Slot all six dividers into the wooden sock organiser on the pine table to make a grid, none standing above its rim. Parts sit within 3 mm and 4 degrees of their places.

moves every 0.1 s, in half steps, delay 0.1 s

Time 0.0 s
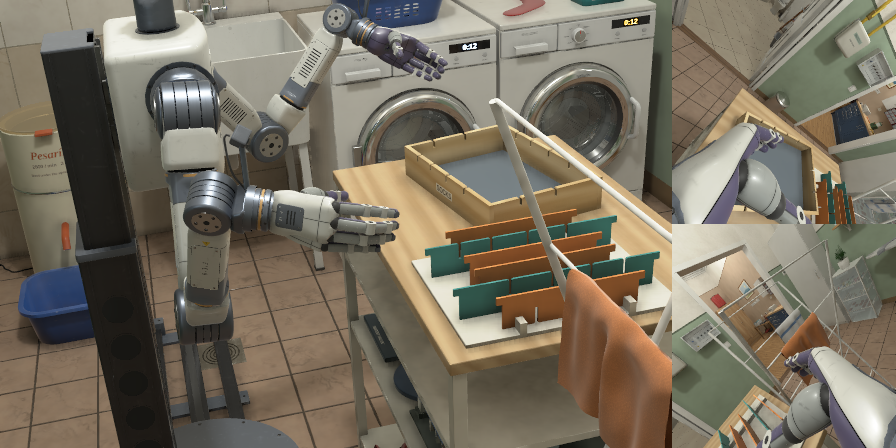C525 R499641558579527555558496419096t515488623i521606624m504606625r487607622l472604602e428701590 L535644747539520410419461456096t515512623i521394624m504394625r487393622l472396602e443688763

hold
R500494500 L500496500
R500482500e500482500 L500482500e500482500
R500466500e499464502 L500464500e500464500
R500452500e501454498 L500450500e502452501
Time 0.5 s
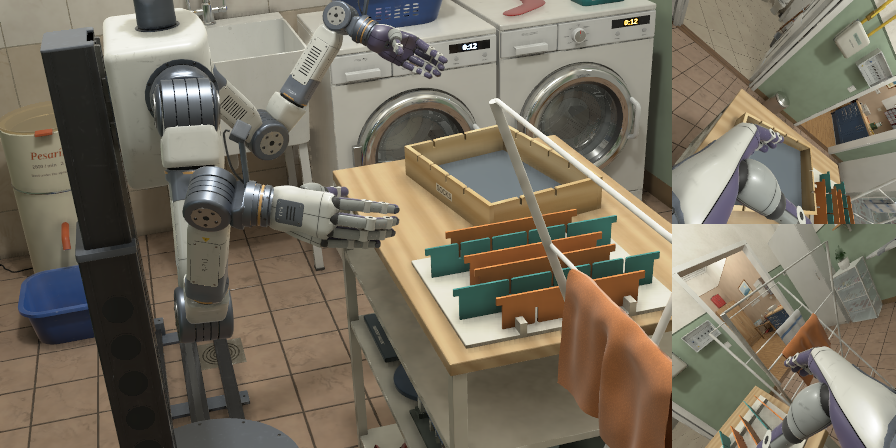C525 R499638558579527555558496419096t515488623i521606624m504606625r487607622l472604602e428699590 L536641747539520410419461456096t515512623i521394624m504394625r487393622l472396602e444686763

R498446499e503452490 L500446500e505450503
R500452500e502456494 L500452500e501454502
R500454500e501456498 L500456500e502456501
R500458500e499458502 L500458500e499458498
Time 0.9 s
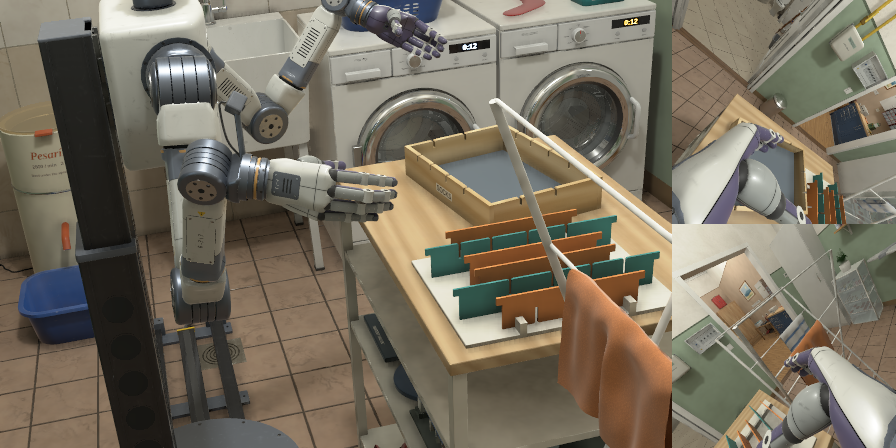C525 R499627558579527555558496419096t515488623i521606624m504606625r487607622l472604602e429689589 L536630747539520410419461456096t515512623i521394624m504394625r487393622l472396602e444676764

R500468500e497462512 L500468500e495462497
R500484500e496474514 L500482500e493476496
hold
hold
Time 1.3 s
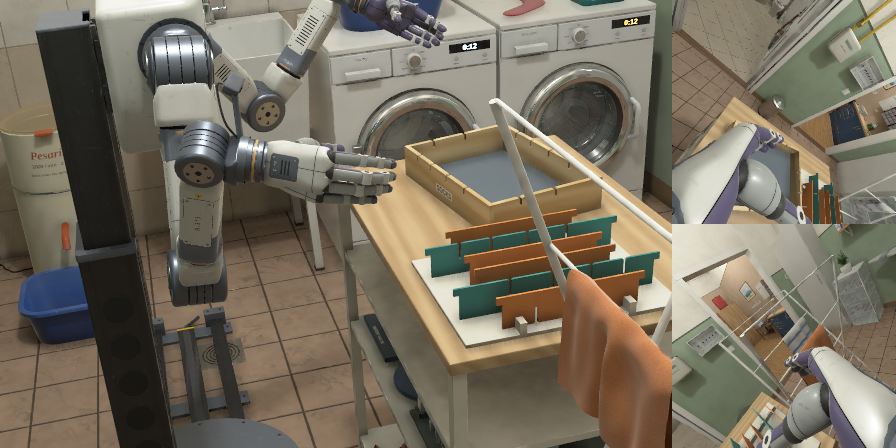C525 R499622558579527555558496419096t515488623i521606624m504606625r487607622l472604602e428682590 L535625747539520410419461456096t515512623i521394624m504394625r487393622l472396602e443669763

hold
hold
hold
B500498499
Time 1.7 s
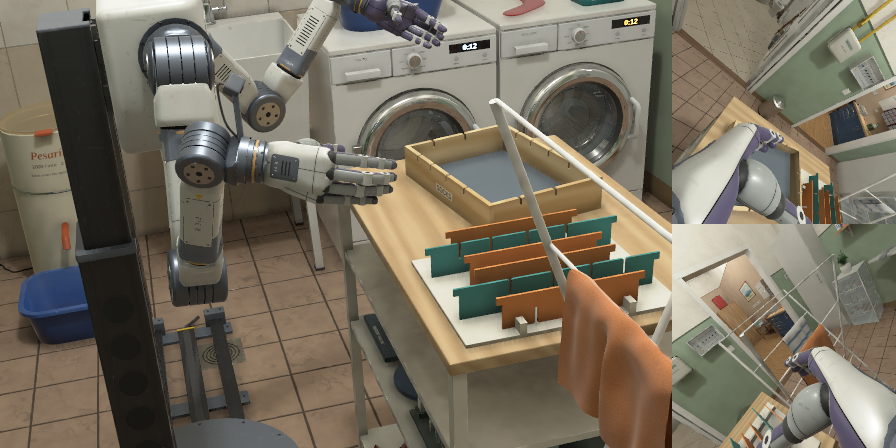C525 R499622558579527555558496419096t515488623i521606624m504606625r487607622l472604602e428682590 L536625747539520410419461456096t515512623i521394624m504394625r487393622l472396602e443669763

B500492495
B500482489
B500472483
R503504490 B500462477
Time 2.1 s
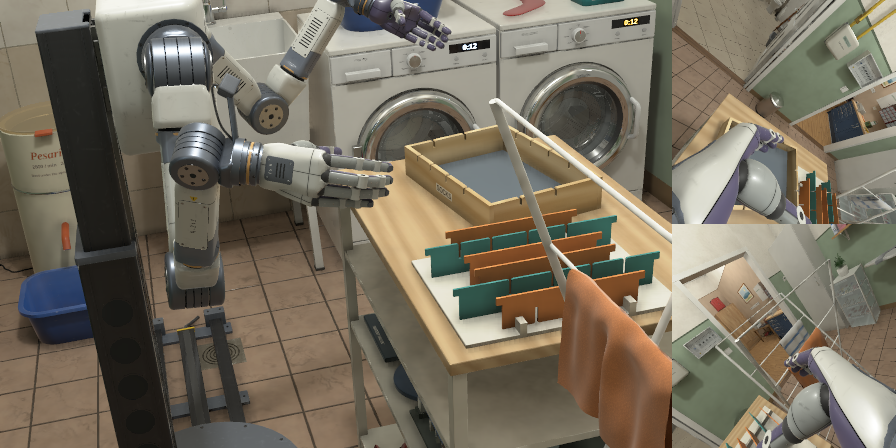C525 R498621552580527553556496417096t515488623i521606624m504606625r487607622l472604602e428682586 L538625740537520409418461458096t515512623i521394624m504394625r487393622l472396602e446669759

B501454472
B503447468
B504442465
B506439463
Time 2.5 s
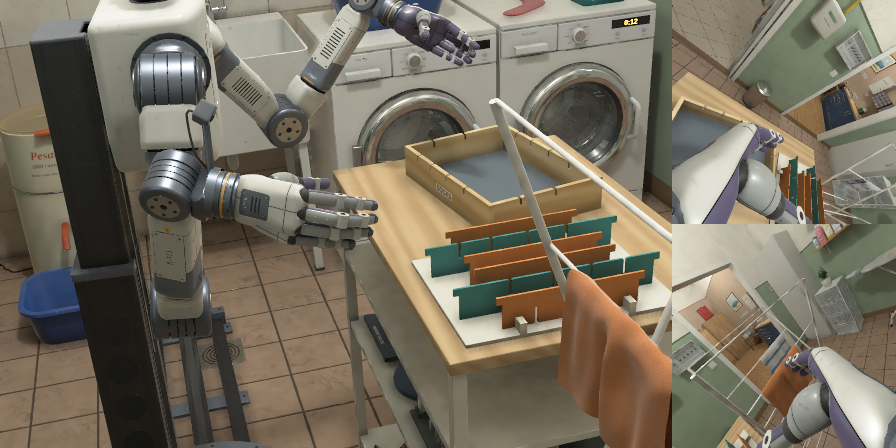C525 R492622522585527546548496413096t515488623i521606624m504606625r487607622l472604602e425682565 L549625706529520406414461466096t515512623i521394624m504394625r487393622l472396602e458669736

L498500499 B508435461
B510433460
B512435460
B513438462
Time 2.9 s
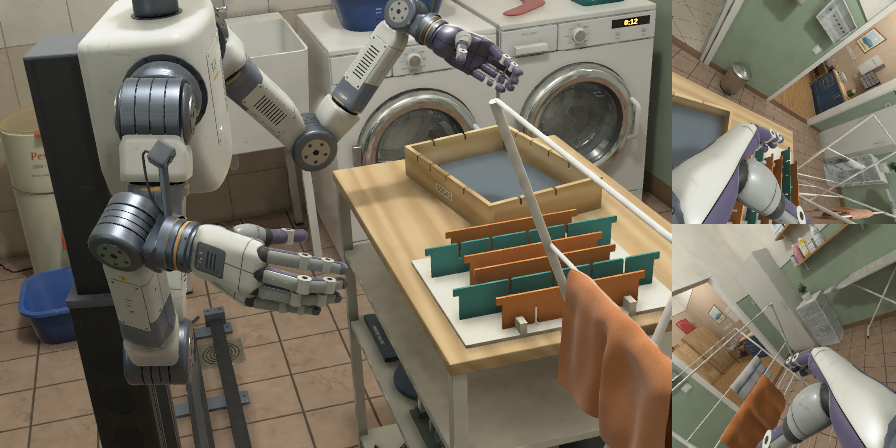C525 R483622484590527535538496407096t515488623i521606624m504606625r487607622l472604602e422682535 L562625659517520403411461476096t515512623i521394624m504394625r487393622l472396602e474669701

B515442464
B515448467
B514454471
B513461475
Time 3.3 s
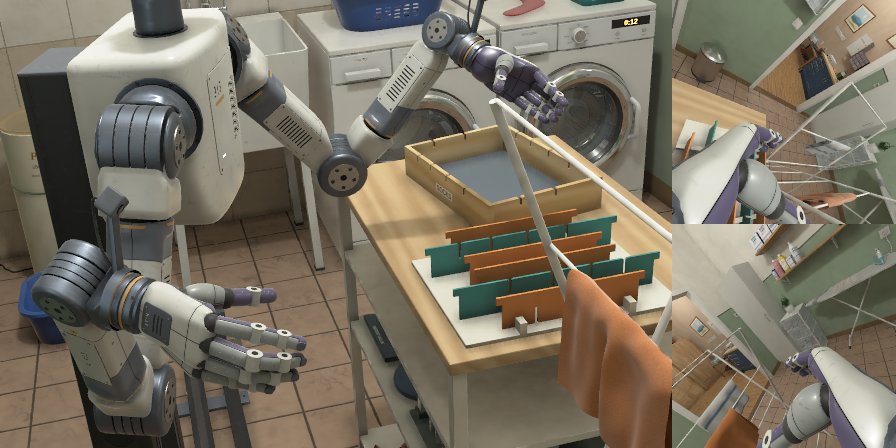C525 R475622455593527526529496404096t515488623i521606624m504606625r487607622l472604602e418682509 L570625621508520402409461485096t515512623i521394624m504394625r487393622l472396602e488669667

B511470480
B509478485
B505487491
hold
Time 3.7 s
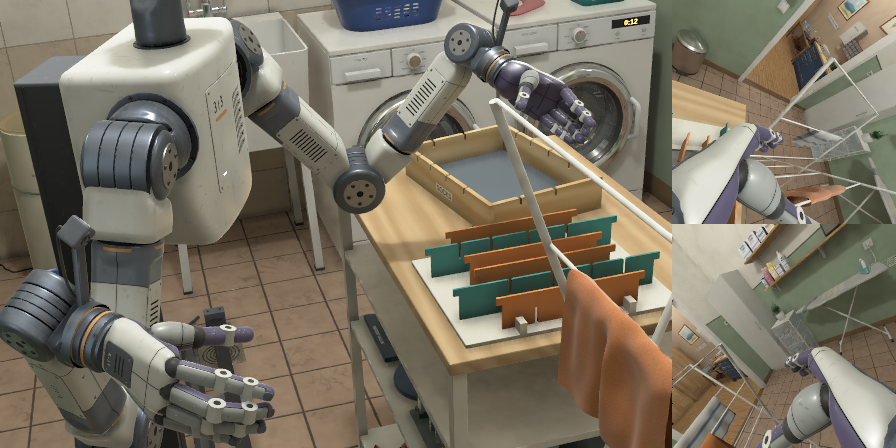C525 R469622435594527520522496403096t515488623i521606624m504606625r487607622l472604602e416682494 L576625595501520402408461491096t515512623i521394624m504394625r487393622l472396602e497669647

hold
hold
hold
hold
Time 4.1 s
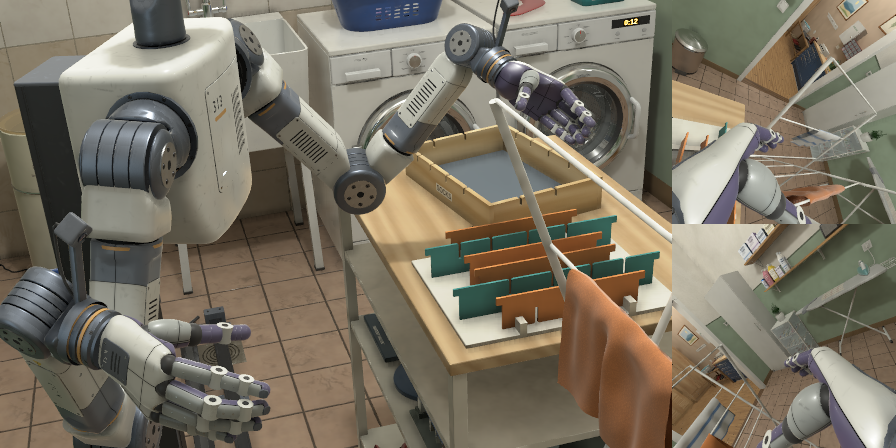C525 R469622436594527520522496402096t515488623i521606624m504606625r487607622l472604602e416682493 L575625596501520402408461491096t515512623i521394624m504394625r487393622l472396602e497669646

hold
hold
hold
hold
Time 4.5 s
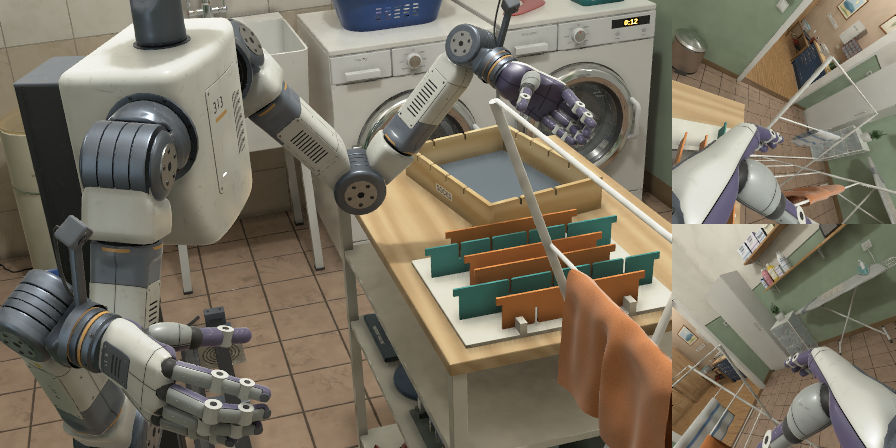C525 R469622436594527520522496402096t515488623i521606624m504606625r487607622l472604602e416682493 L575625595501520402408461491096t515512623i521394624m504394625r487393622l472396602e497669646

hold
L499504502502496499500t500498501i500502501m500502500r500502500l500502501
L497510505503492497500t500489501i500512501m500512500r500512500l500509505
L492520512507482496500m500512500r500512500l500508504
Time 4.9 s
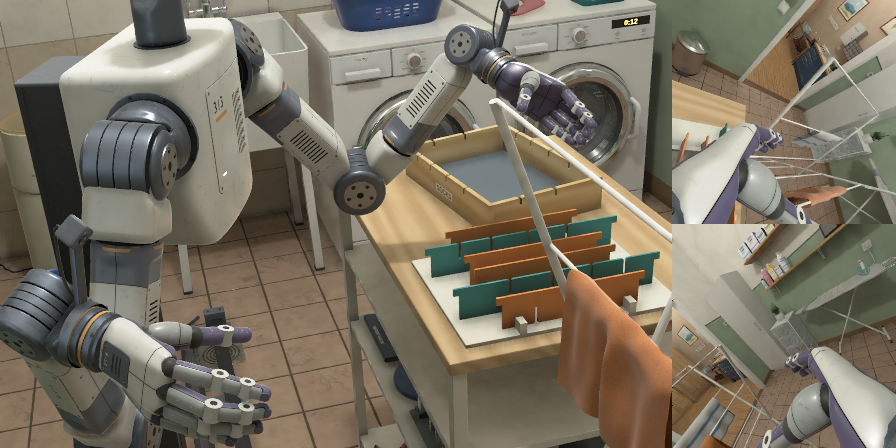C525 R469622436594527520522496402096t515488623i521606624m504606625r487607622l472604602e416682493 L575626595503521402408462489096t515510624i521396625m504395625r487395622l472397603e497669646

L493528519510474494500t500487500i500512500m500512500r500512500l501507503
L490536522512470493500t500488500i500511500m500512500r500512500l501511503
L490540522514468493500t500487500i500512500m500512500r500512500l500513502
L489540524516466496500t500486500i500511500m500512500r500512500l499511500
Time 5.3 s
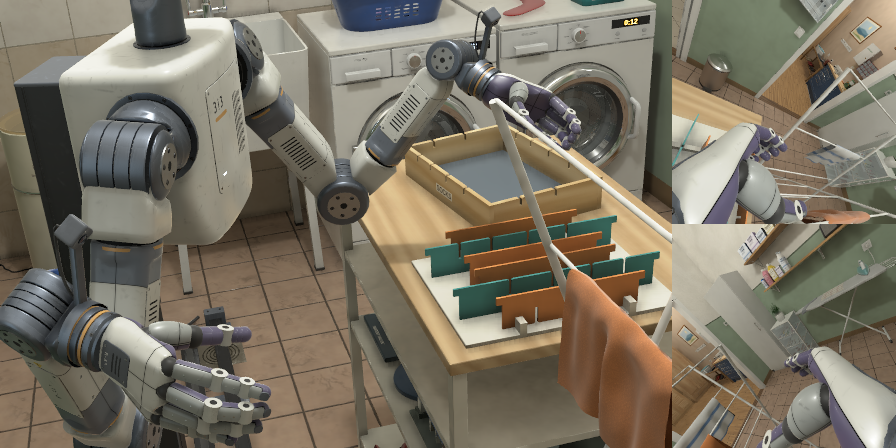C525 R469622436594527520522496402096t515488623i521606624m504606625r487607622l472604602e416682493 L574632600521528406410467470065t515493624i521414626m504413625r488413622l473413610e489674647

L490540522516464496500t500488500i500511500m500512500r500512500
L490540522518464496500t500490500i500512500m500512500r500512500l500508499
L490540522518464496500t500491500i500513500m500512500r500512500l500512500
L490540522517466498500t500491500i500508500m500511500r500511500l500511500e459518489
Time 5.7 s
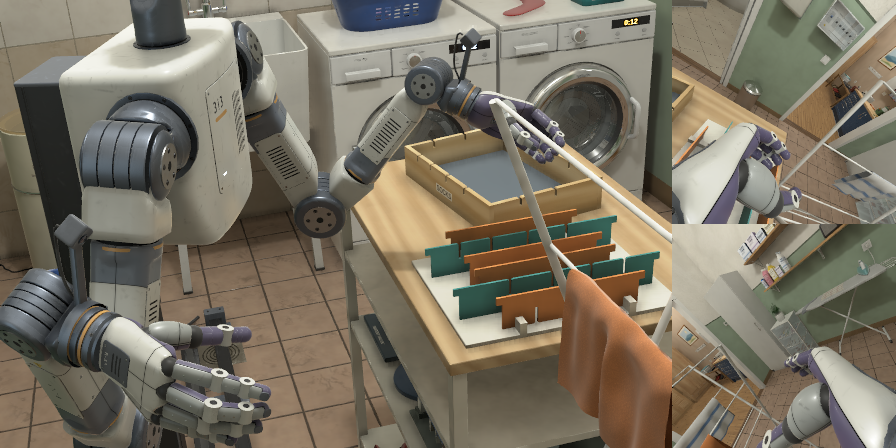C525 R469622436594527520522496402096t515488623i521606624m504606625r487607622l472604602e416682493 L573641605545537419421475444035t515479624i521429626m504428625r488428622l473426609e479679645

L490542520516466500500t500491500i500506500m500505500r500505500l500505500e465510507
L492540521516466502500t500496500m500503500r500503500l500503500e472508505
L492540523516464502500t500500499l500501500e478506506
L492540521516464502500t500496499i500504499m500503499e484504506
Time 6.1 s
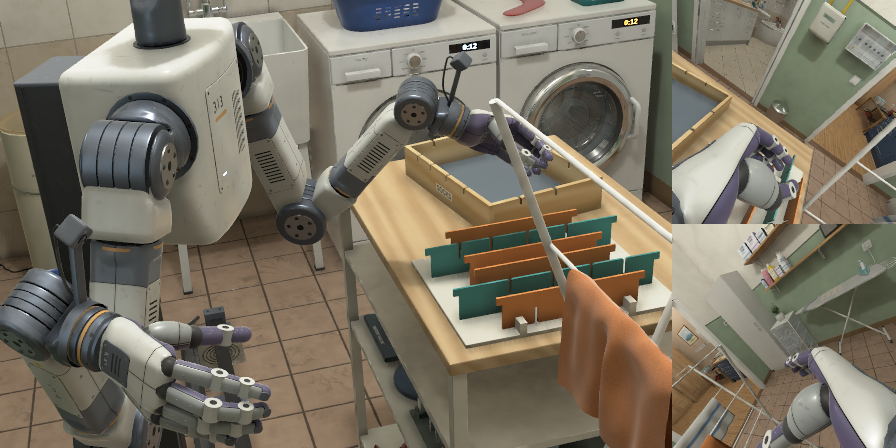C525 R469622436594527520522496402096t515488623i521606624m504606625r487607622l472604602e416682493 L572650610563546437437483424019t515471624i521437626m504436626r488436622l472434609e471682645

L492542521517464505500t500501500i500501500m500501500e487504494
L492542521517466507500t500497499i500502499m500501499e493504488
L493542519517466507500t500500501i500499500m500499500e502500499
L495542519514464508500e507500496
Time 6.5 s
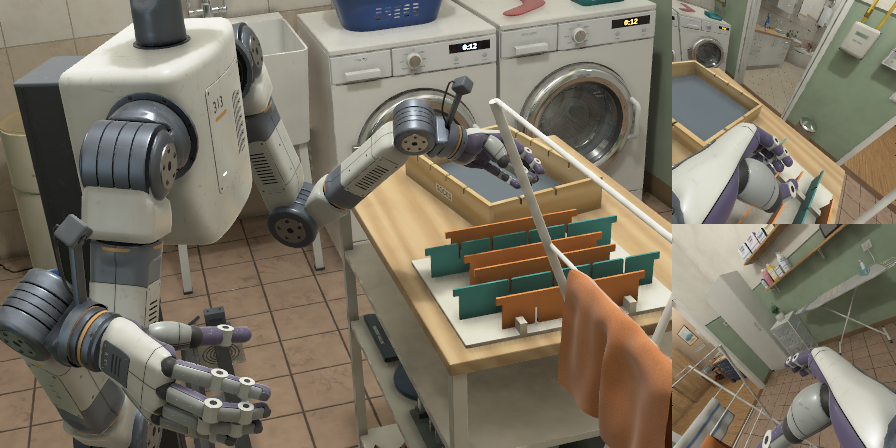C525 R469622436594527520522496402096t515488623i521606624m504606625r487607622l472604602e416682493 L571658615573553458456490411016t515470624i521439625m504438625r488436622l472434609e468683645

L497540520514464508500e509500484
L497542520514464510500i500499500e519496491
L495540519514466510500e524494496
L496540522513466512500e521496483
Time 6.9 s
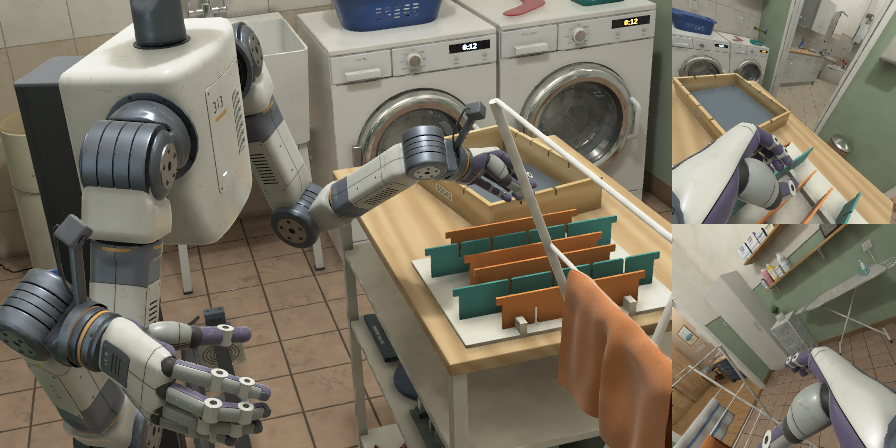C525 R469622436594527520522496402096t515488623i521606624m504606625r487607622l472604602e416682493 L570667620578561484481498402017t515469625i521438625m504437625r488436622l472434609e471683643

L497542520511466513500e517498469
L497540518509468513500
L498538516510470511500
L498536514508476510500
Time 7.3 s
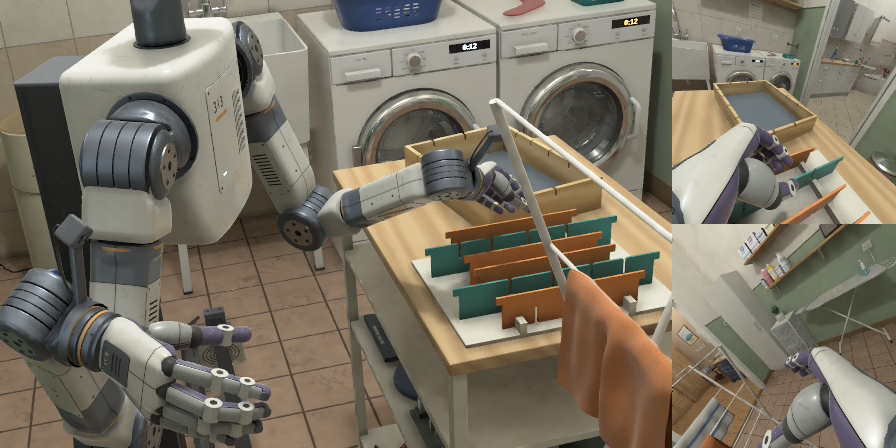C525 R469622436594527520522496402096t515488623i521606624m504606625r487607622l472604602e416682493 L569675625573567508505506400017t515469625i521437625m504437625r488436622l472434609e474682639

L497532510504484507500
L498522506
L499510502
L500504500
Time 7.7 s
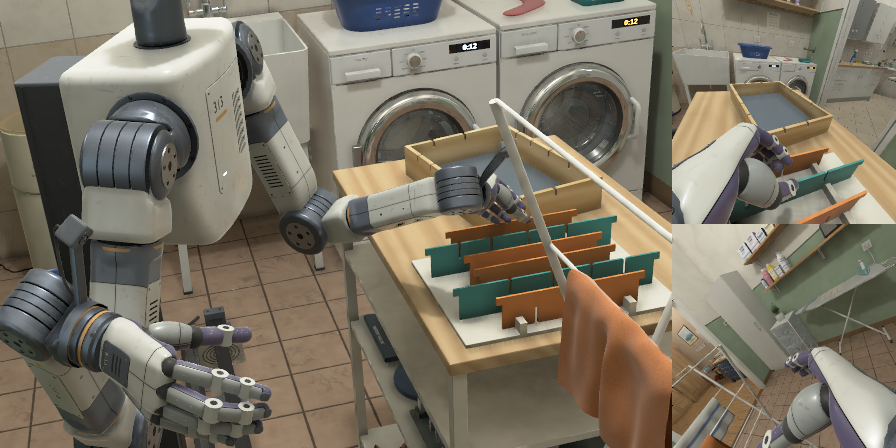C525 R469622436594527520522496402096t515488623i521606624m504606625r487607622l472604602e416682493 L568682628568570519517510402017t515469625i521437625m504437625r488436622l472434609e475682635

hold
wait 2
L499508502
L497518503
L497530505
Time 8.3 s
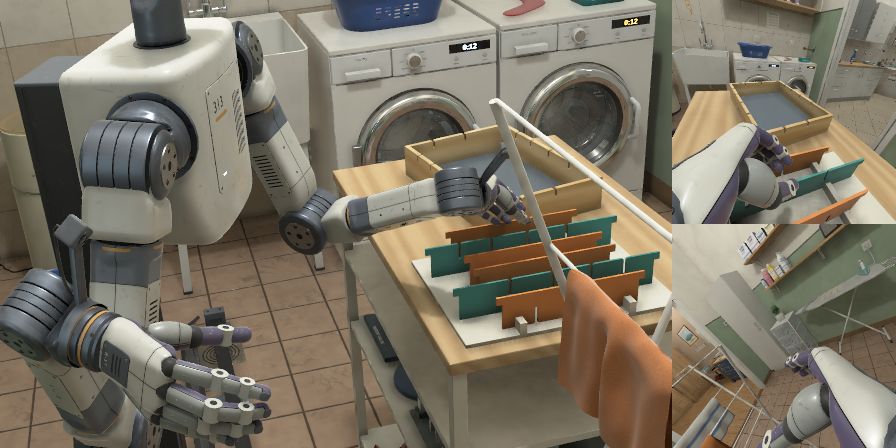C525 R469622436594527520522496402096t515488623i521606624m504606625r487607622l472604602e416682493 L568683628568571519517510402017t515469625i521437625m504437625r488436622l472434609e475682635

L499538504
L501542502e490504508
L500540500t500494499i500504500m500504500r500505500l500505500
L499532502
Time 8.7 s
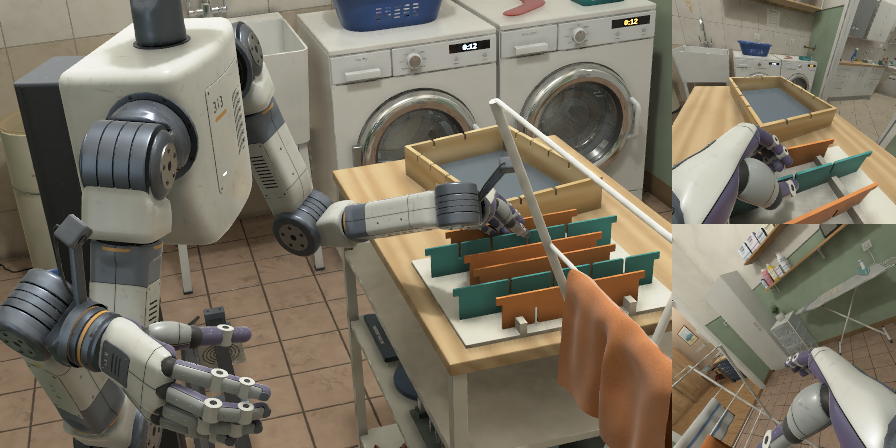C525 R469622436594527520522496402096t515488623i521606624m504606625r487607622l472604602e416682493 L568690629568570519517510402017t515469625i521437625m504437625r488436622l472434609e472683636

L500524500t500494500i500504500m500505500r500506500l500505500
L500512500i500504500m500505500r500506500l500505500
Lt500497500i500504500m500505500r500506500l500505500
L500500500t500495500i500505500m500505500r500506500l500505500
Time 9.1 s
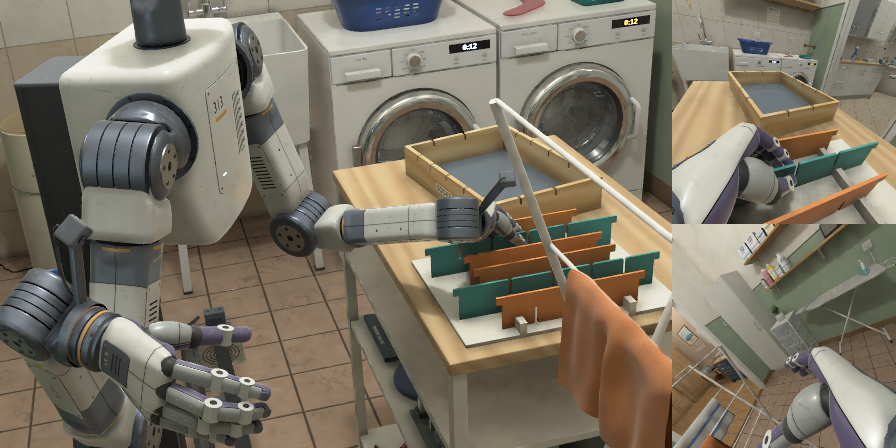C525 R469622436594527520522496402096t515488623i521606624m504606625r487607622l472604602e416682493 L568696629568571519517510402006t515463624i521442625m504442625r487442622l472440609e470683636

Lt500495500i500505500m500505500l500504500
Lt500497499i500501500m500500499l500504500
Lt500492496i500503498m500500499r500502499
Lt501487494i499505497m500501498
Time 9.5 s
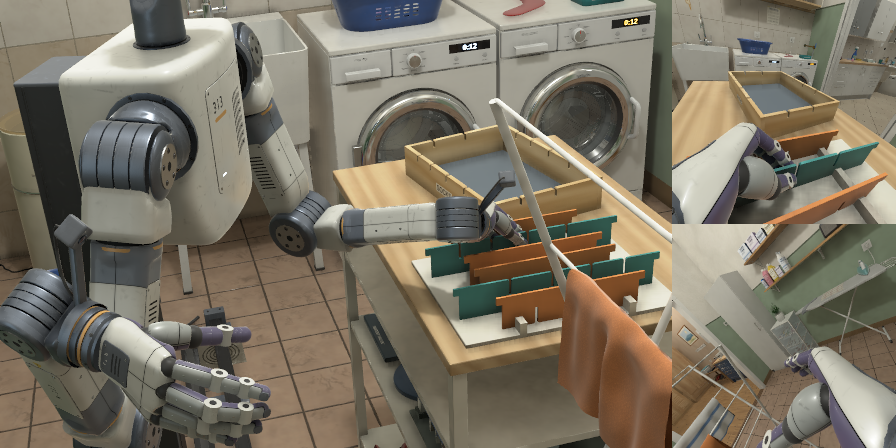C525 R469622436594527520522496402096t515488623i521606624m504606625r487607622l472604602e416682493 L568695629568570519517510402001t515462625i521445626m504447626r487448622l472447609e470683636

L500498500i499506497m500502499r500502499
L500496500t501488496i499507497m500503499r501503499
L500492500
L500486500
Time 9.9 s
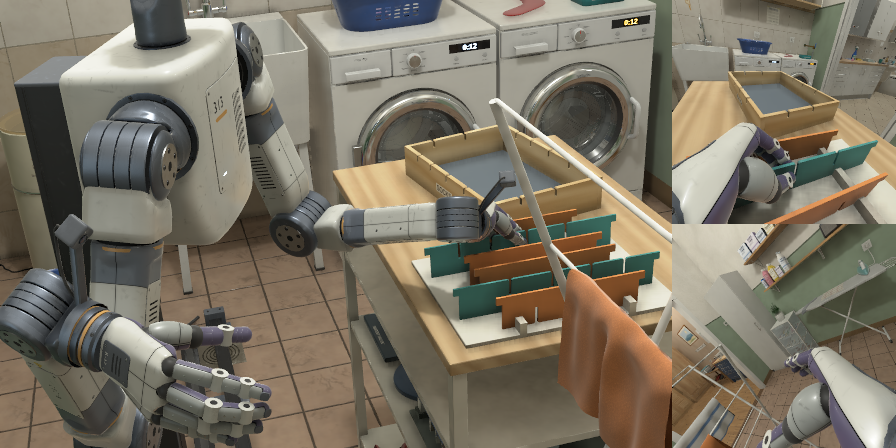C525 R469622436594527520522496402096t515488623i521606624m504606625r487607622l472604602e416682493 L568695629568571519516510402000t515460624i521445625m504446625r487449622l472448609e470683636

L500478500i500507498
L500462500
L501444498
L501434498e525492500
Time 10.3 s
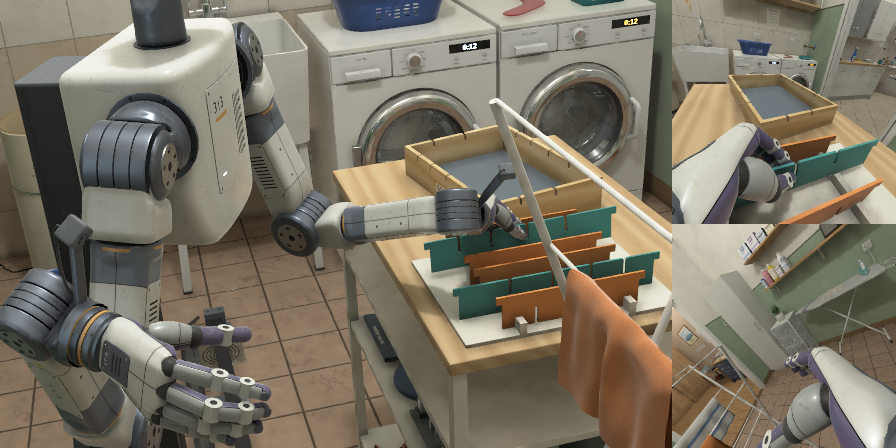C525 R469622436594527520522496402096t515488623i521606624m504606625r487607622l472604602e416682493 L568691629568571519516510402000t515460624i521445625m504446625r488449622l472448609e472683636

L500436500e526490503
L500452500
L500472500
L500486500
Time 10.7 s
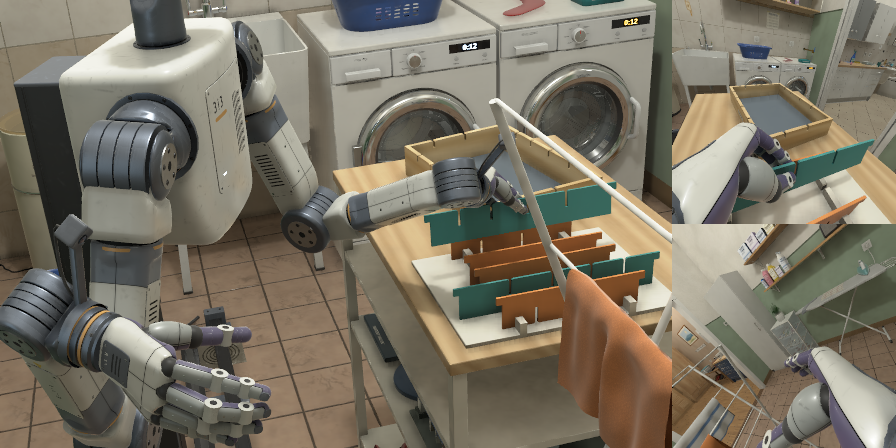C525 R469622436594527520522496402096t515488623i521606624m504606625r487607622l472604602e416682493 L568679629568571519516510402000t516460624i521444626m504447625r488450622l472448609e476682636

hold
hold
hold
L500490508499502502500
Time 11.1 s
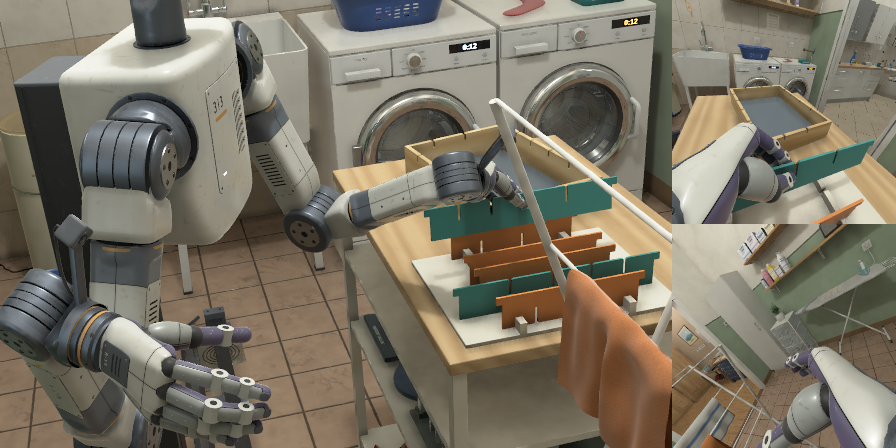C525 R469622436594527520522496402096t515488623i521606624m504606625r487607622l472604602e416682493 L568677629568571519517510402000t516460624i521444626m504447625r488450622l472448609e477681636

L498482516497506503500
L497474532494514507500
L494474546491520510500
L492472560492524512500t500489496i500508497e484502537
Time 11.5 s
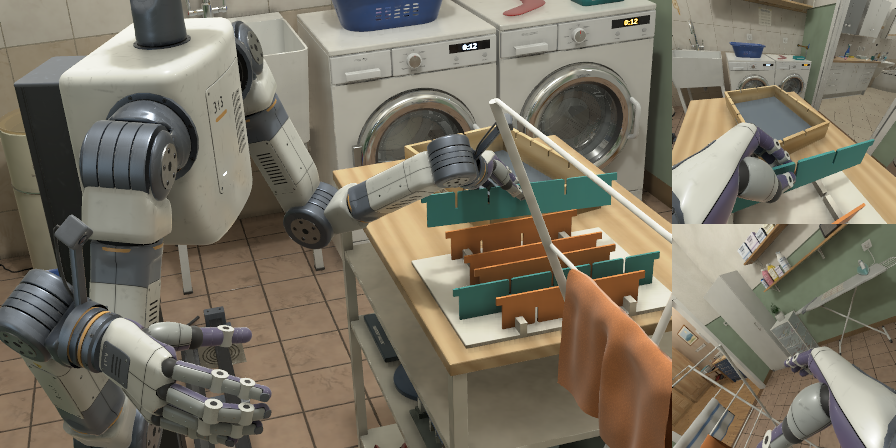C525 R469622436594527520522496402096t515488623i521606624m504606625r487607622l472604602e416682493 L568673633567574512509508401000t516460624i521444626m504447625r488450622l472448609e477681639

L492472568492528514500e479502538
L491474572494530513500
L490476574495532511500
L490482574497532510500
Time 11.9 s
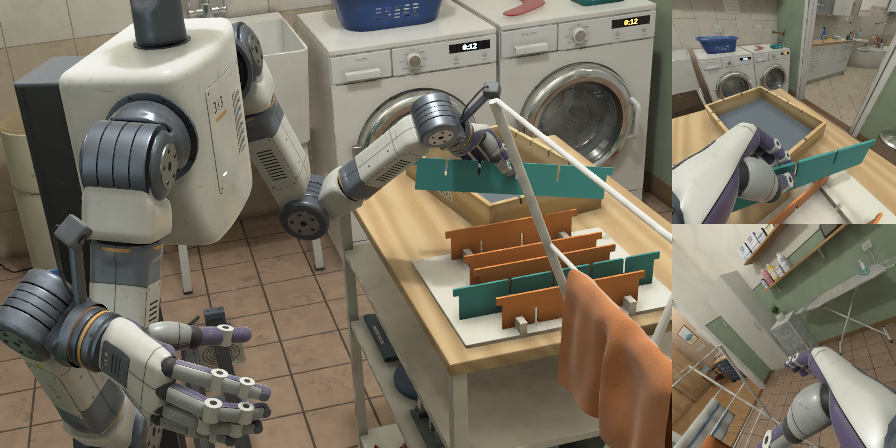C525 R469622436594527520522496402096t515488623i521606624m504606625r487607622l472604602e416682493 L566668647560580495489503401000t516460624i522445625m504447625r488450622l472448609e473681648

L491484572500532508500
L491488570500532506500e468482572
L491492570501532504500e460480570
L491496572501532502500e453480566
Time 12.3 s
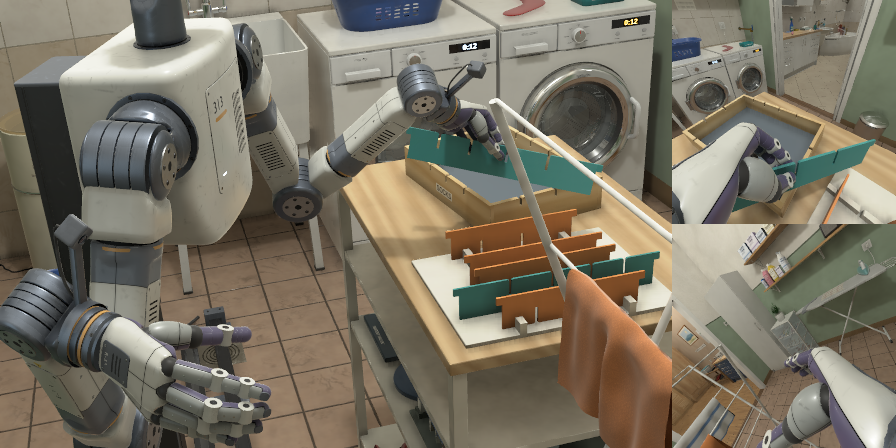C525 R469622436594527520522496402096t515488623i521606624m504606625r487607622l472604602e416682493 L564665661552583481465501406000t516460624i522445625m504447625r488450622l472448609e468678662

L491500572502532499500e449480557
L489504572503532497500e445480551
L489506572502532494500e442478546
L490510570500532492500
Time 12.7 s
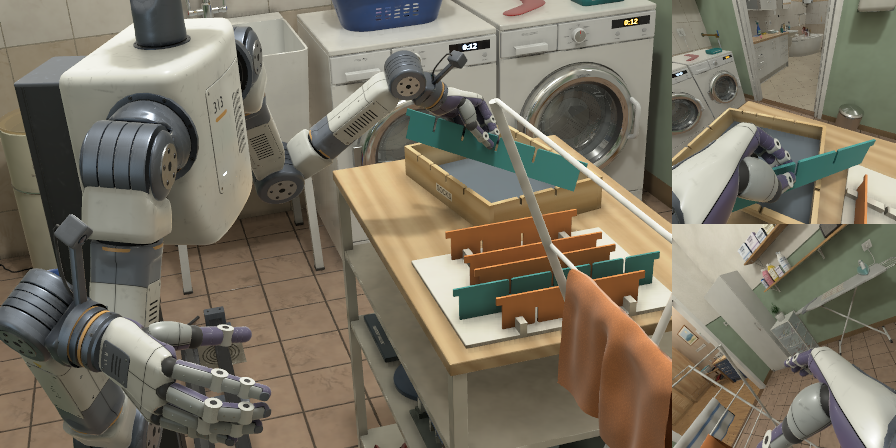C525 R469622436594527520522496402096t515488623i521606624m504606625r487607622l472604602e416682493 L561665676547583471444502417000t516460624i522445625m504447625r488450622l472448609e457674675

L490512570501532490500
L489518572501534488500
L491522572500534485500
L491526572496534482500
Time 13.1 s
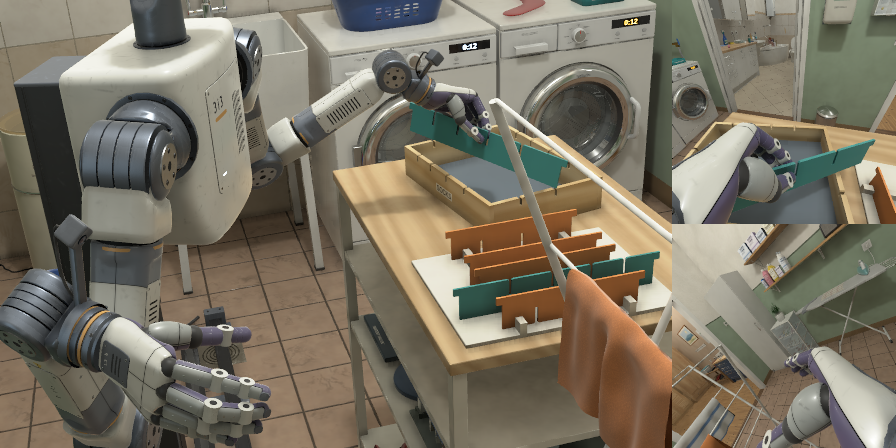C525 R469622436594527520522496402096t515488623i521606624m504606625r487607622l472604602e416682493 L559668690545580460426508433000t516460624i522445625m504447625r488450622l472448609e446669683

L490526570495534480500
L489526563495532480500
L492524554496526482500
L496518536497518489500
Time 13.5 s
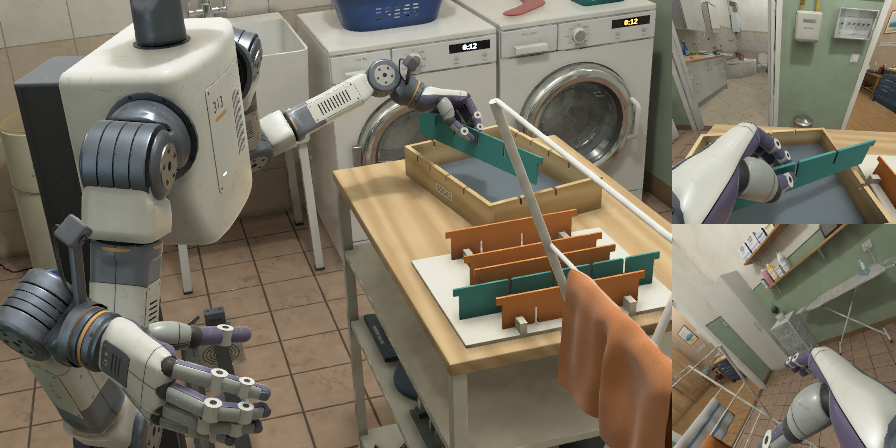C525 R469622436594527520522496402096t515488623i521606624m504606625r487607622l472604602e416682493 L557673703544573448415515450000t516460624i522445625m504447625r488450622l472448609e441664688

L499510520498510493500
L498504508499506496500
L498502501
L500500500500500500500
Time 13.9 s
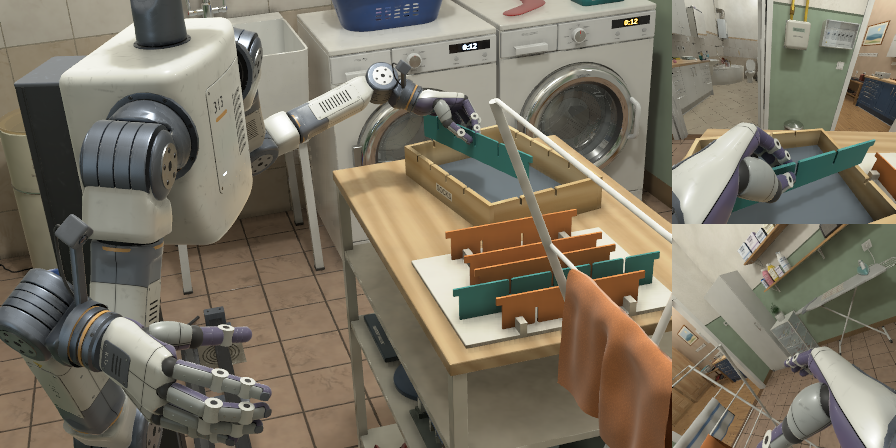C525 R469622436594527520522496402096t515488623i521606624m504606625r487607622l472604602e416682493 L557675708543570443412520457000t516460624i522445625m504447625r488450622l472448609e444664688

hold
hold
L500510500499500502500
L500520500
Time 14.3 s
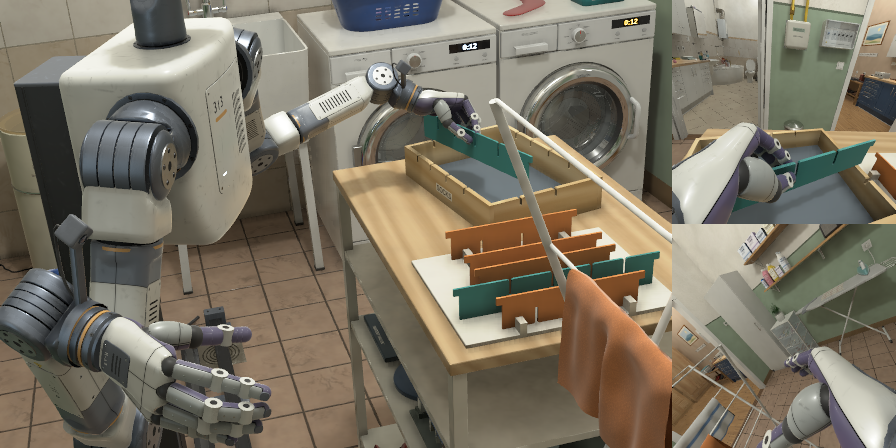C525 R469622436594527520522496402096t515488623i521606624m504606625r487607622l472604602e416682493 L557675708543570443412520457000t516460624i522445625m504447625r488450622l472448609e444664688

L500530500499500502500
L501534502499498502500
L499538502t499489496i499509496
L500540500
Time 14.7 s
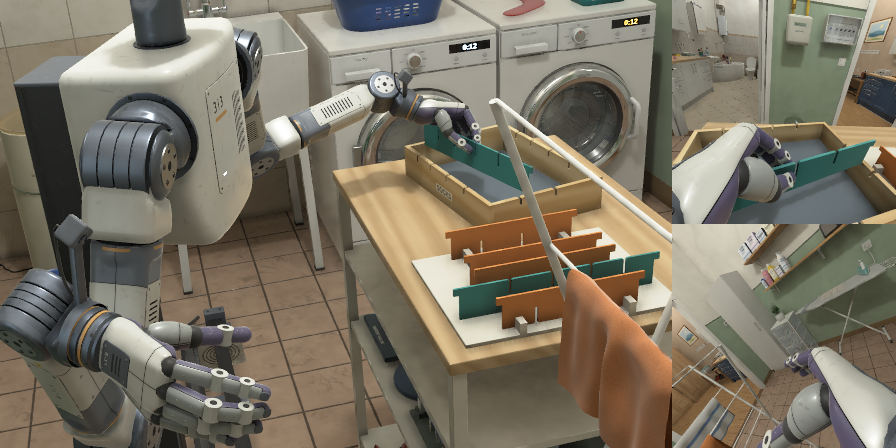C525 R469622436594527520522496402096t515488623i521606624m504606625r487607622l472604602e416682493 L557682708543570443412518457000t516460624i522445625m504447625r488450622l472448609e444665687

L500540500
L500534500500502500500
L500524500500506500500
L502510501500510500500
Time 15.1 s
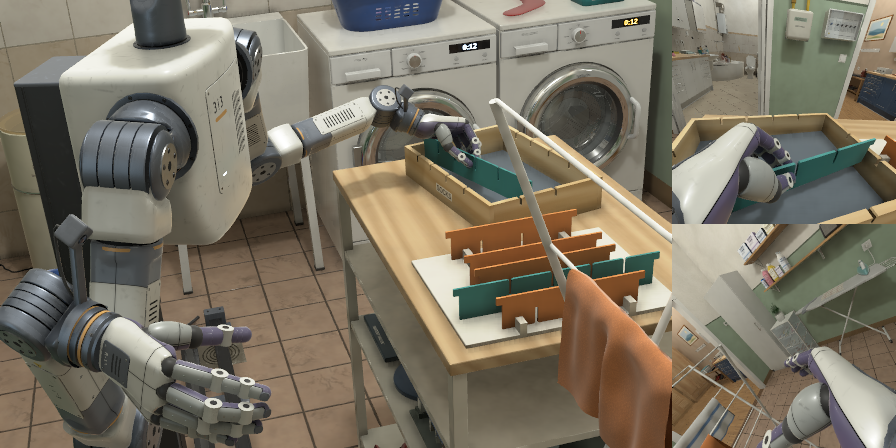C525 R469622436594527520522496402096t515488623i521606624m504606625r487607622l472604602e416682493 L557690708542570442411518458000t515460624i521445625m504447625r488450622l472448609e445667684

L501504502499514502500
L502502501499516502500
L502500501500514500500
L500500500500510500500
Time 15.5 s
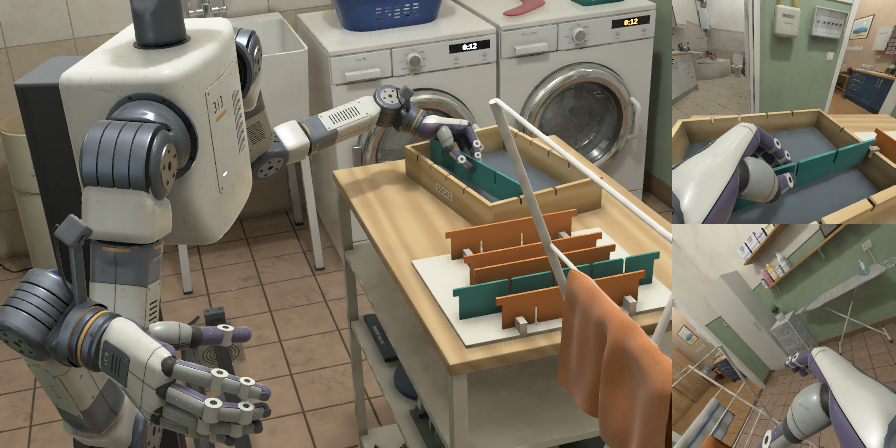C525 R469622436594527520522496402096t515488623i521606624m504606625r487607622l472604602e416682493 L557691708536570438407517467000t515460624i521445625m504447625r488450622l472448609e449666686

hold
hold
hold
L502502501499502502500
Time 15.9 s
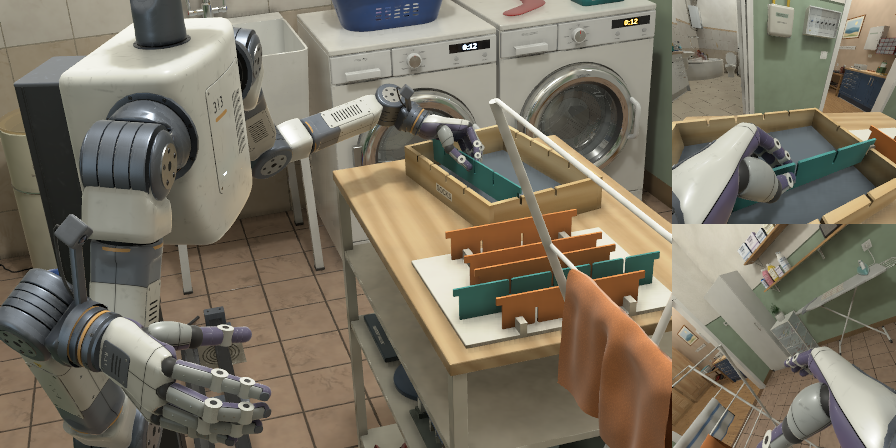C525 R469622436594527520522496402096t515488623i521606624m504606625r487607622l472604602e416682493 L557691708534570437406517470000t515460624i521445625m504447625r488450622l472448609e451665687

L502504501500502506500
L502508501
L500514500
L500516500
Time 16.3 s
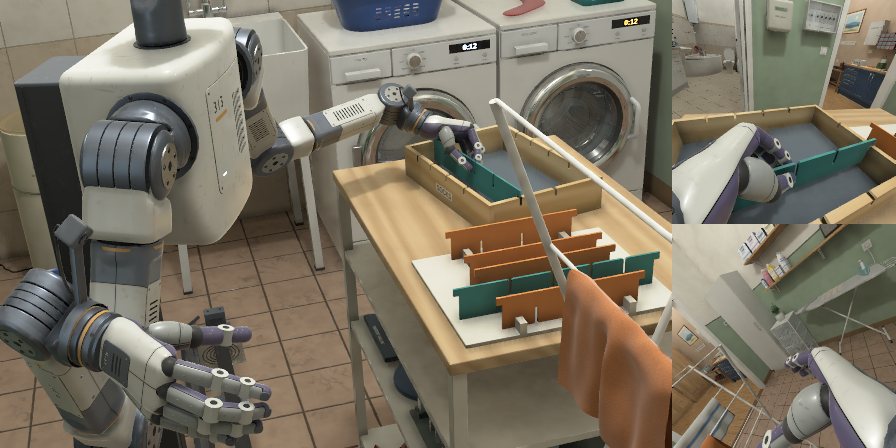C525 R469622436594527520522496402096t515488623i521606624m504606625r487607622l472604602e416682493 L557692708531571437406515470000t515460624i521445625m504447625r488450622l472448609e451664688

L500516500
L500514500
L500512500
L500508500
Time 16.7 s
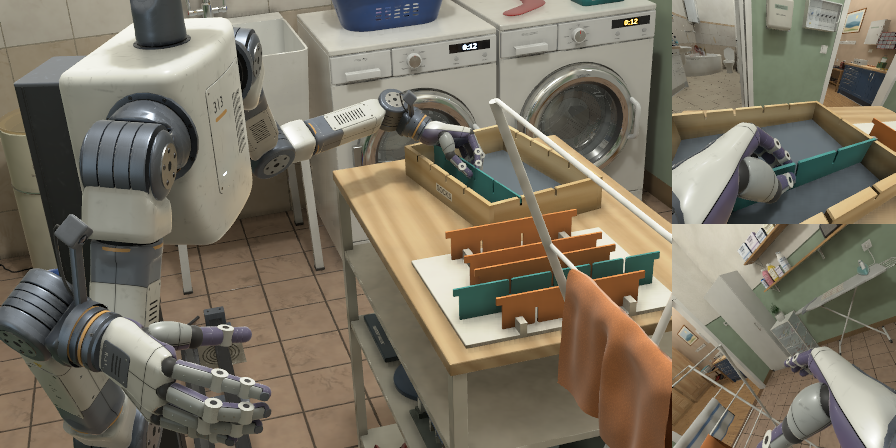C525 R469622436594527520522496402096t515488623i521606624m504606625r487607622l472604602e416682493 L557695708531571437406515470000t515460624i521445625m504447625r488450622l472448609e452665687

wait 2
L500500500t500495499i499504499m500501500r500501499
L500498500t500501500i500501500m500501500r500501500
Lt500502500i500498500m500498500r500498500l500498500
Lt500504500i500496500m500495500r500496500l500495500
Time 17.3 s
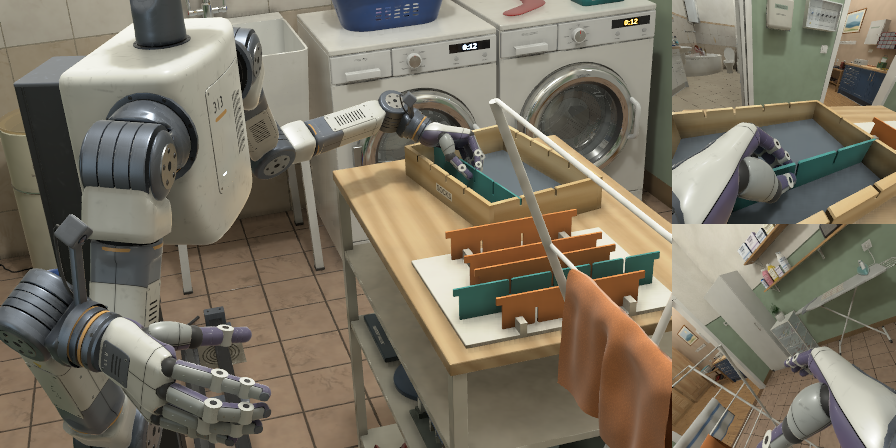C525 R469622436594527520522496402096t515488623i521606624m504606625r487607622l472604602e416682493 L557696708531571437406515470001t515461624i521445625m504447625r488449622l472448609e452665687

Lt500506500i500492500m500491500r500488500l499488500
Lt500506500i500494500r500490500l500489500
Li500497500r500492500l501493500
Ll501497500
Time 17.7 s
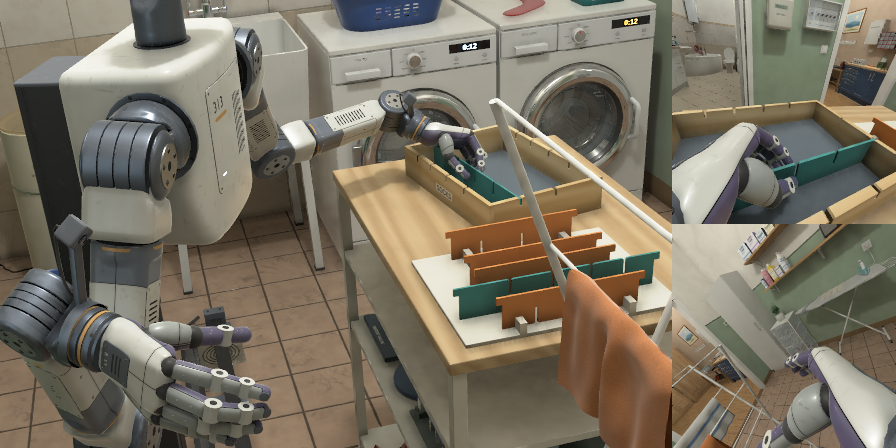C525 R469622436594527520522496402096t515488623i521606624m504606625r487607622l472604602e416682493 L557696708531571437406515470012t515466624i521439625m504440625r488442622l471440609e452665687

L500496500
L500486500
L500468500
L500450500
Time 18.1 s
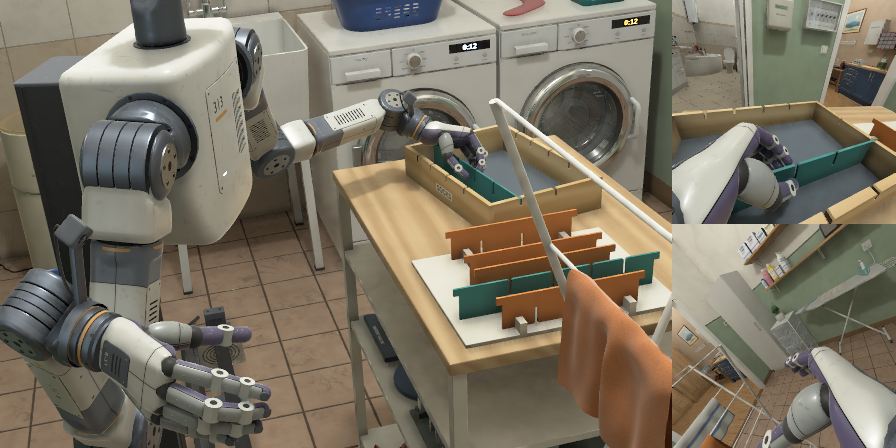C525 R469622436594527520522496402096t515488623i521606624m504606625r487607622l472604602e416682493 L557694708531571437406515470016t516469624i521437625m504438625r488436622l472435609e452665687

L501438498500502500500
L501436496
L504446486504506501500
L506468471509512505500
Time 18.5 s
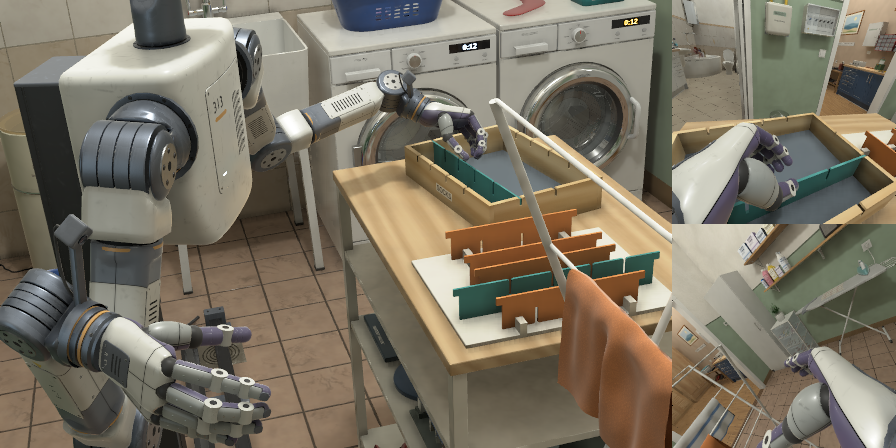C525 R469622436594527520522496402096t515488623i521606624m504606625r487607622l472604602e416682493 L557682708531571437405515471016t516469624i521437625m504438625r488436622l472435609e450662690

L511484453515520506500
L514494440519526507500
L517498430523530506500
L516502424526530505500e519480515
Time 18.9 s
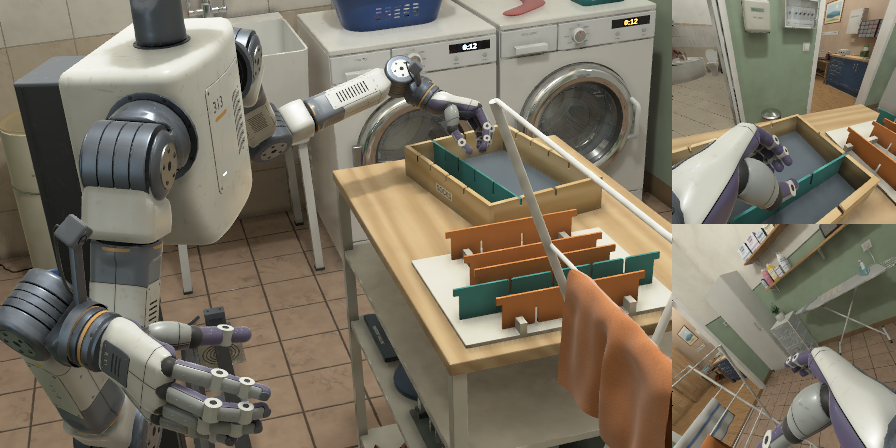C525 R469622436594527520522496402096t515488623i521606624m504606625r487607622l472604602e416682493 L559678701522577440403514482016t516469624i521437625m504438625r488436622l472435609e452659693

L516500424526530503500
L515500423524532502500
L515500423525532500500
L516502424525532499500
